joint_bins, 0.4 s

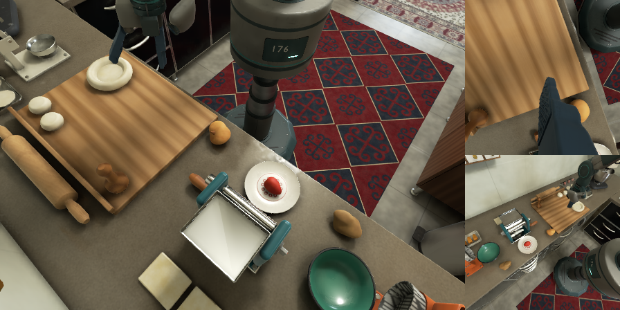R joints 49 26 115 -5 36 -48, 354 -387 210, 0 -8 -100, -6 100 -8, 90. Torso joints 317. Camera 864 -266 645, -47 7 -88, 10 100 3

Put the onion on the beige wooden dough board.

113 121 176 67 53 168 255 128
